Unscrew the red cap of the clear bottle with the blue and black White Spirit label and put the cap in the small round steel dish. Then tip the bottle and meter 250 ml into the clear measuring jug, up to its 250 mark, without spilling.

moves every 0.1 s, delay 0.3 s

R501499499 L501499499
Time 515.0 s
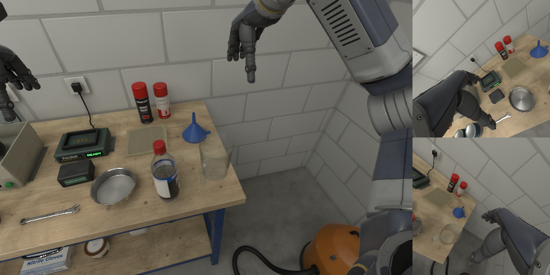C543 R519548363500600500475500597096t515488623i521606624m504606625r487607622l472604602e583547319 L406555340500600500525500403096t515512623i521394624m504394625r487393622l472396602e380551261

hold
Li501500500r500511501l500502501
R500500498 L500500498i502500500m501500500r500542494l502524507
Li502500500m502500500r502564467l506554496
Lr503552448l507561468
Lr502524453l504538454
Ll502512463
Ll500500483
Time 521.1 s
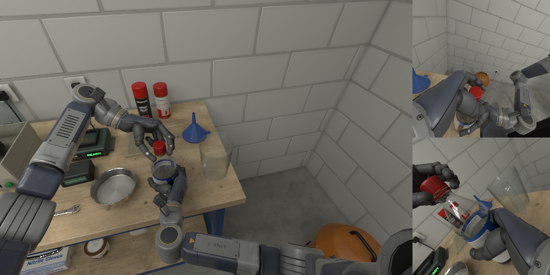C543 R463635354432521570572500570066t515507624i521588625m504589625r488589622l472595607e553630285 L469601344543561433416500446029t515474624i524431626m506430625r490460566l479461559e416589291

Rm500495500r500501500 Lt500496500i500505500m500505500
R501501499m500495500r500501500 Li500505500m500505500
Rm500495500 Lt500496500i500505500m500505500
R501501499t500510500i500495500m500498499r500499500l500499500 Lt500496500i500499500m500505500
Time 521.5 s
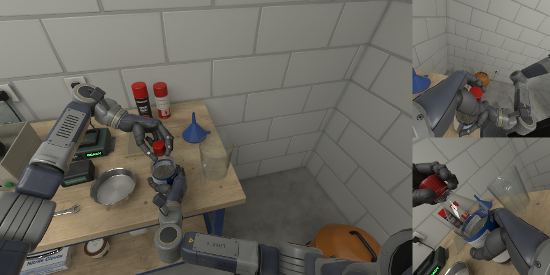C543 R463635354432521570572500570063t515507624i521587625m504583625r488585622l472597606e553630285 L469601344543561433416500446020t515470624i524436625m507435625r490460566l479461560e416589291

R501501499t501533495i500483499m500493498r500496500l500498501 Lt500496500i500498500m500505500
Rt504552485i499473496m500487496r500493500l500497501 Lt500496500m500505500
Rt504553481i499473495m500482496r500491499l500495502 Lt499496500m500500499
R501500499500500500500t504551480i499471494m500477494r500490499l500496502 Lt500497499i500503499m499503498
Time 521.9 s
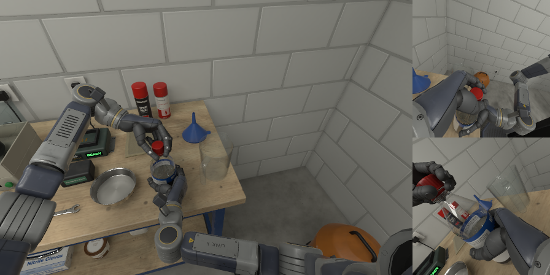C543 R463635354432521570572500569061t516507624i521587625m504580625r488586622l473596607e553630285 L469601344543561433416500446010t515466624i524441626m506440625r490460566l479461560e416589291

Ri500473494r500490499l500492503 Lt502478490i498513495m499514493r500500498l500500498
Rr501490499l500495502 L501500497501498501500t506461477i496522490m498524487r500500497
Rr501490499l500496501 L501500497501495500500t507455468i495524488m498528483r500500497l501500497
L501498497500492500500t506459471i496520490m497525484r500500497e489508490
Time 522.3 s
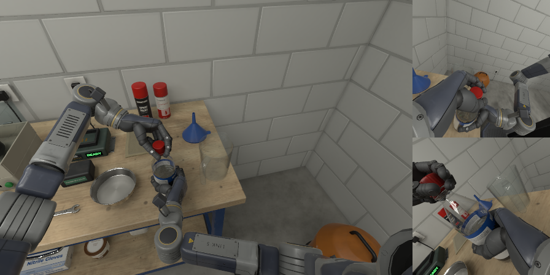C543 R463636354432521570572499569043t516520623i520577624m504578625r487583621l473592608e553630285 L469601344543561433416500446008t515462624i524439626m507441626r490460566l479461560e416589291

L501498497499489500500t505461472m498523485r500499498l501499497
Ri499477495r500490498l500497501 L501498498499486500500t506461473i496517492r500499498
L502498499500483500500r500499498l500500498
L502498499500480500500l500500498
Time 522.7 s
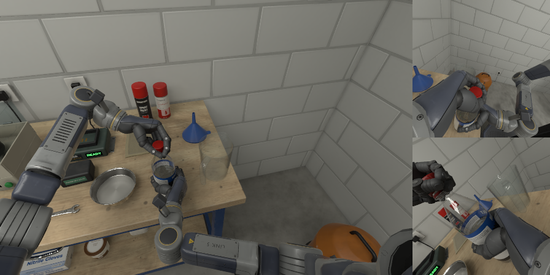C543 R463636354432521570571499570042t517519623i521575624m504577625r488581622l473589609e553630285 L470601344547562437419500441000t517455621i524447622m506446624r490457563l479461557e413592289

L502498499499478500500t507462474i498520491r499501499l500500498
Rt503547480r501490499l500498501 L503498499499474500500
L502498500499471501500t506462474i498520490l500499498
Ri500482496m501487496r501492499 L502498501499468500500e493521470
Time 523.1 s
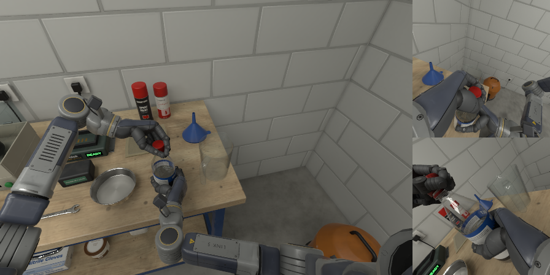C543 R463636353431521569571499571041t517519623i521575624m504576625r487580621l473589609e553630285 L471602345560562449435501424000t516455621i521446623m506447623r490453561l479460554e409600281

Rr500492499 L502498502500465500500i497517491
L501498502500463500500
L501498503500462500500
L501498503500463500500i498519491l500499499
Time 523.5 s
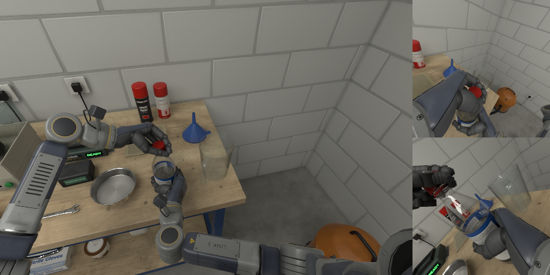C543 R463636354430521569570499571032t516522622i521570623m504569624r488575621l473591608e554630285 L473602346574562475468500405000t516455621i523447622m506447623r489453561l479459552e406610269

Rt503543482r501491498 L501497503500463499500
L501497503500463499500
L500498502499464500500e522506513
L499498502499465500500
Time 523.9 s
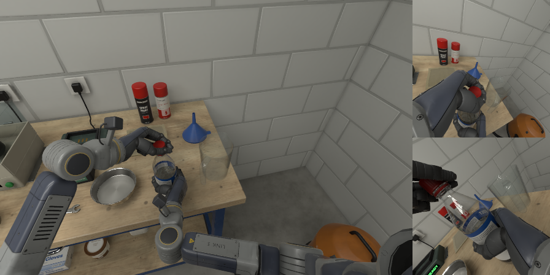C543 R463636354432522570571499570032t516523622i521570623m505570624r487575622l473591609e553630285 L474602349577562516520500402000t517455620i521446623m506448623r489453560l479459551e409619260

L499498503500465500500
L498498503500464499500t504462474i497517491e526490531
L498498503500464499500
Rt503542483l499497501 L497498503500465500500
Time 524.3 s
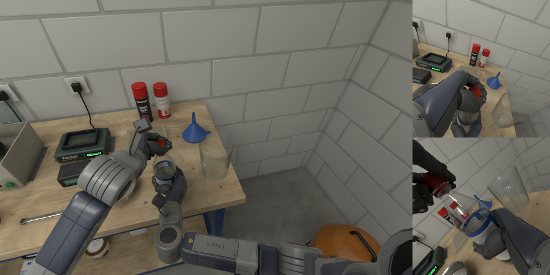C543 R463636354432522570572499570032t516523622i521571623m505570624r488575621l473591609e553630285 L473602352557562553568500427000t517455621i523447623m506447623r489453560l479458551e419622264

L497498502501466499500
L498497501501471499500t503462474i498519490r500501499
L498497501501477499500e543500504
L497498500501482499500e548510490
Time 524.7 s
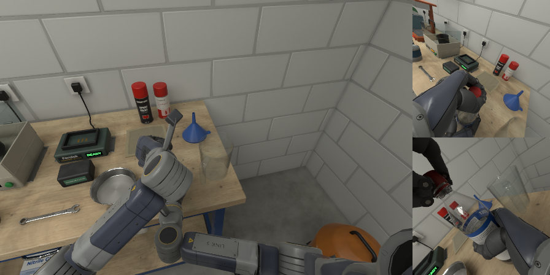C543 R463636354432522570572499569032t516523622i521571623m505570624r488575621l473591608e553630285 L471601355521562575596501472000t517455621i521446623m506448623r489453560l479458551e432617278

L498500499501486499500t502467479i497514493m498518489e539507489
Rt502540484i499486497m500494497r500497500l500496501 L498499499501492500500t500485493i498506498m499508496r500501500
R500500498t502539485m500497499r500501500 L498499499501497500500t500501500i501500500m500499500r500500501
Rr499502501 Lt500501500i502499500m500498500r500500501e502502498
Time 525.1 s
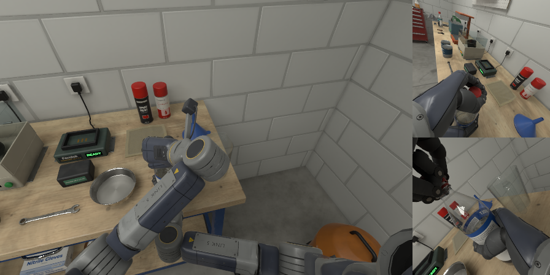C543 R463636354432521570572499570029t516524621i521569623m505567624r488572621l472593608e553630285 L469601355492562578600501509000t517455621i523447622m506448623r489453560l479458551e450616281

Lt500501500i501498500m500497500
Ri500486498r499500500l501496501 Lt500501499i500496500m500497499
Lt499510501i501488501m500488500r500501502l500502502
Rt501539485r500501500l501497501 Lt498515502i501488502m500485501r500503503l500502505
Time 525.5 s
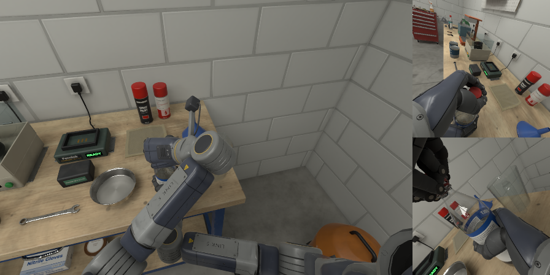C543 R463636354432521570572499570027t517525621i520569623m505565623r488571621l472594607e553630285 L468601355486562577599501517000t517459622i523446623m506446624r489454560l479458551e456616280

Lt498516503i501492502r501506506l500501504
Ri500484497r501500500 Lt499509501i500497501m500496501l500501506
Rr500498499 L500500499500501500500t500503501i500497501m500499501
L500500499500506500500t500508500i500489500m500492500r500503504l500500504
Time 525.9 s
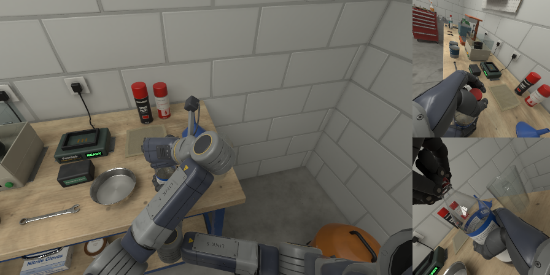C543 R463636354432521570572499569027t517525621i520570623m505565623r487572621l473593608e553630285 L468601356486562577598500517018t516468623i523435624m506435624r489455561l479460553e456616279

L500500497499513499500m500492500r500502504e496513486
L499500495498522500500i500493500m500493500
L500500495497531500500r500500501
L500499495497537500500r500499498
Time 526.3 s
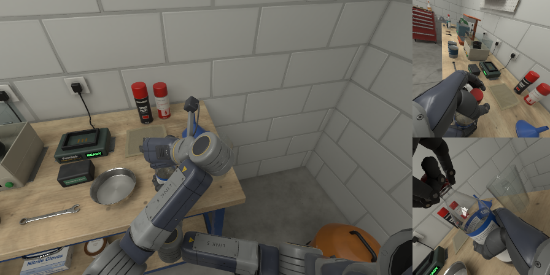C543 R463636354432521570572500570027t517525621i520570623m505565623r488571621l473593608e553630285 L468601355490562578599500513034t515478624i524429625m506428625r490460566l478461559e455617279

L499498495497539501500r500498497
L499498495497540502500
L498497495498541502500
L497497496498541503500
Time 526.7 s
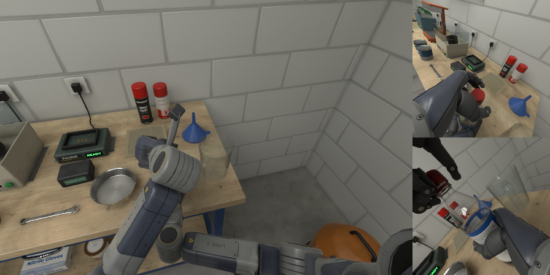C543 R463636354432521570572500570027t517525621i520570623m505565623r487571621l473594608e553630285 L470601354524566572595499469048t515484624i524422625m506422625r490461569l478460560e448625269

Rt500538486m499498499l500498501 L497497497498541503500
L497497499499541503500
L497497500499541504500
Ri500485498r501498500l501499500 L497497500499542504500e472476526
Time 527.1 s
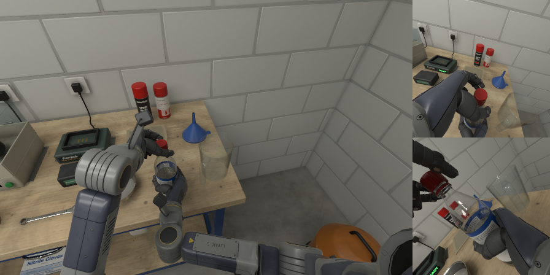C543 R463636354432521570572500570027t517525621i520570623m505565623r487571621l473594608e553630286 L470601351558570542559500419048t515485624i524422625m506422625r490460566l478460560e439628263

L498497501500542503500
L498497502501541503500
Ri500484496r499500500l500498501 L499497503501541504500
L500497503502539504500
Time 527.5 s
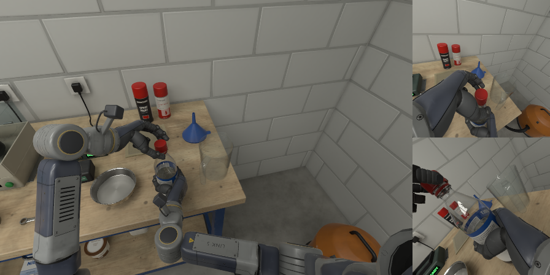C543 R463636354432521570572500570027t516525621i520570623m504565623r488571621l473595607e553630285 L469599349568573500500500400048t515485624i524422625m506422625r490460566l478460560e428621271

L501496503502536503500t500498500i500502500m500502500
Ri500486498r500498499l500499500 L502497502502529502500t500495500i500505500m500505500
L502498501502521501500
L501499500501511501500t500496500i500505500m500505500
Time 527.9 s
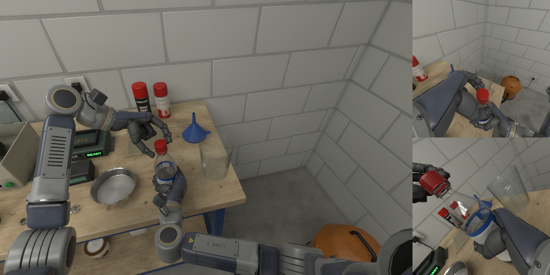C543 R463636354432521570572500570027t516526621i521570623m504566624r488572621l473596607e553630285 L468598349552577462441500419048t515485624i524422625m506422625r490460566l478460560e423605286

Lt500496500i500505500m500505500
Li500505500m500505500
L500500498500500500500t500496500i500499500m500499500
Lt500496500i500498500
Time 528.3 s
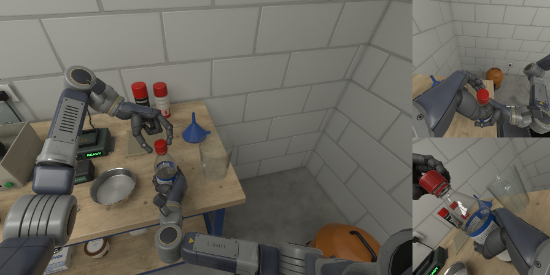C543 R463636354432521570572500570027t516526621i521571623m504566624r487571621l473597606e553630285 L467597350535579449418500443039t515480624i524427625m506426625r490460566l478460560e425592294

L500500499
Lt500496500
Lt500496500
L500499498500495500500
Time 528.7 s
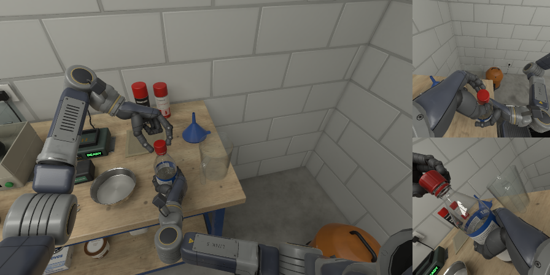C543 R463636354432521570572499569027t516526621i521571623m504566624r487571621l473597606e553630285 L467597350535579449418500443034t515476624i524428626m506427625r490460566l478460560e425592294

Rt501537487r501497499l499498501 L499499498500489500500t500499500i500502500m500502500
L498499498500482500500t501486496i499509498m500508498r500500498l501500498
L498499497500475500500t503474490i498515496m500515495r500500497
L499499496500469500500t504468486i498518495m500517493l501500497
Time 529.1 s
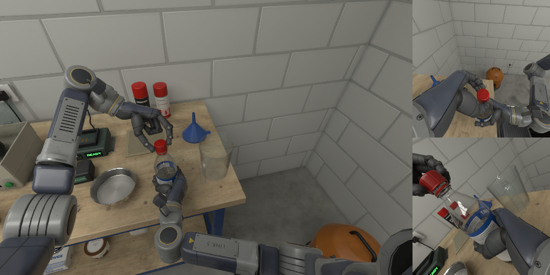C543 R463636354432521570572500569027t516526621i521571623m504566624r487571621l473597606e553630285 L467597350536579450419500441031t515473624i524427626m506426625r490460566l478460560e425593293

L499499496500465500500m499516494r500500497
L499498496501463500500t504469487i498518495m499517494r500500497l500500498e499530473
L500498496501462500500r500500497l500500498
L500498496500463499500t504469487r500500497l500500498
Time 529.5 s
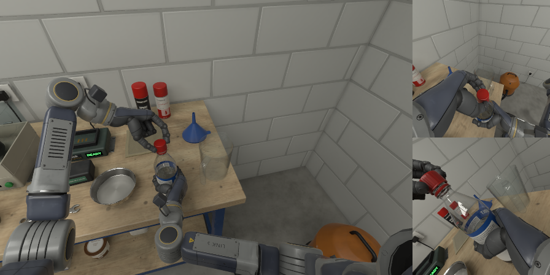C543 R463636354432521570572500570027t515526621i521571623m504566624r488571620l472597606e553630285 L467598350552579466446499416027t515470623i524429625m506428625r490460564l479460557e423605285

L501498496500463499500
L501498496500463500500m500515495r500499497l500499498
Rt502537486r500496499l499499501 L502498496500463500500
L502498497500463500500
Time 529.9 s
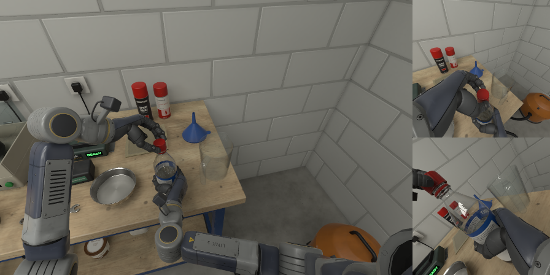C543 R463635354432522570572500570027t515526621i521571623m504566624r488571620l472597606e553630286 L467597350561579500501500400026t516470624i524429625m505429625r490460560l479460555e425617274

L502498497501463501500r499499498l500499498
Rt503537487l499501500 L503498497501462501500
L503497498500462500500
L503497499500467500500r500498499
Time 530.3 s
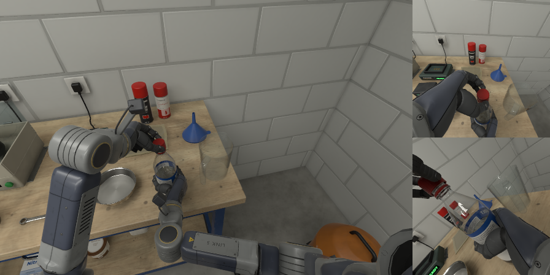C543 R463635354432522570572500570027t515526621i521571623m504566624r488571620l472597606e553630286 L467597349552579533555499416026t516471624i524429625m505429625r490459558l479459553e432622272

L502497499500473501500
L501497499500476501500e537496505
L500497499500476501500e558501493
L502497499500473501500e566497488
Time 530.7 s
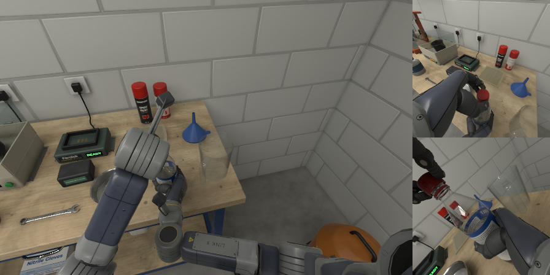C543 R463635354432522570572499570027t514526621i521571623m504566624r488571620l472600605e553630286 L468597349527579555590499457026t516471624i524429625m505429625r490458556l478458551e441618278

L502498498500473502500e559491490
Rt505537486 L502498498501478502500e542489493
L500499499500485501500e527490496
L498497500
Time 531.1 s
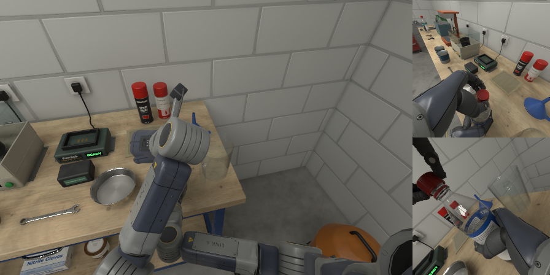C543 R463636354432522570572499570027t514526621i521571623m504566624r488571620l472600605e553630286 L468597350505579561600498494026t515471624i524429625m505429625r490457556l478458551e464617276

L498495499e508496499
L498493499e508496499
L499493499e505497500
Le502498500
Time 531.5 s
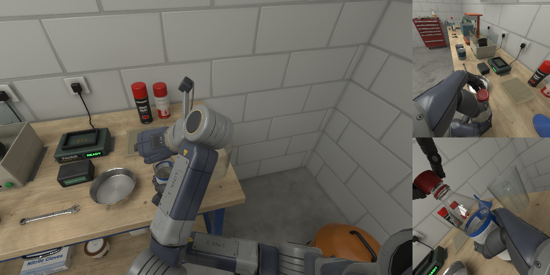C543 R463636354432522570572499570027t515526621i521571623m504566624r488571620l472600605e552630286 L468596350490579560599500517026t515471624i524430625m505429625r490457556l478458551e476613275

hold
hold
hold
L497489499e505495503
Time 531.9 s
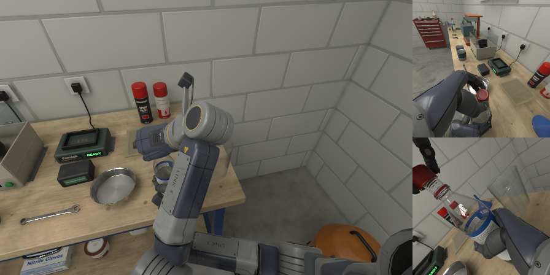C543 R463636354432522570572499570027t515526621i521571623m504566624r488571620l472599605e552630286 L468594350490579560599500516026t515471624i524430625m505429625r490457556l478458551e479611274

L493482499500501500500e510491502
L478496501500506500500e506503491
L462516501500511500500e497519481
L454526500500513500500e485527480
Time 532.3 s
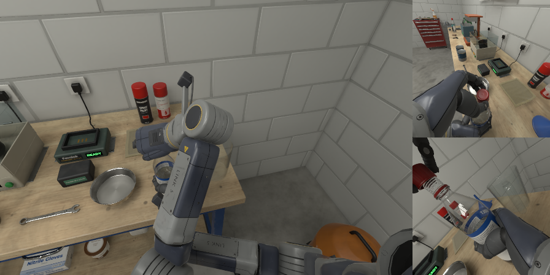C543 R463636354432522570572499570027t515526621i521571623m504566624r488571620l472599605e552630286 L467592350490579561599500517026t515471624i524430625m505429625r490457556l478458551e480610275

Rt504537487r500495498l500498501 L452529501501513500500e476527483
L453530502501512501500
L455530502500512501500
Rr500494498 L458532501500513500500
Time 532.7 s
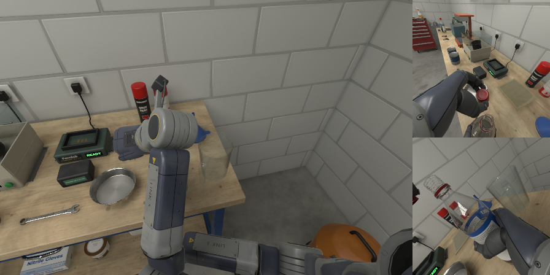C543 R463636354432521570572500569027t515526621i521571623m504566624r488571620l472599605e552630286 L453596350499579561600499502026t515471624i525430625m505429625r490457556l478458551e479616269

L461536501500513500500
L467540501500513500500
L474543501501512500500
L482537500501510500500
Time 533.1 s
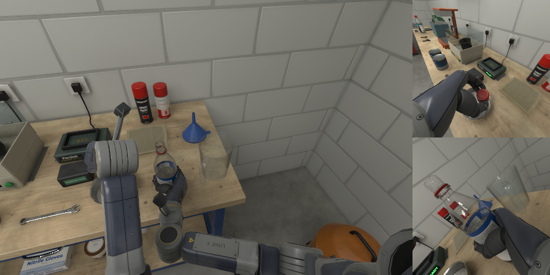C543 R463636354432521570572500570027t516526621i521572623m504566624r488571620l472598605e553630285 L434611352511579560598500483026t515471624i525430625m505429625r490457556l478458551e467626261

L489527499500507500500
L495514499
L499505500500501500500
L501500500
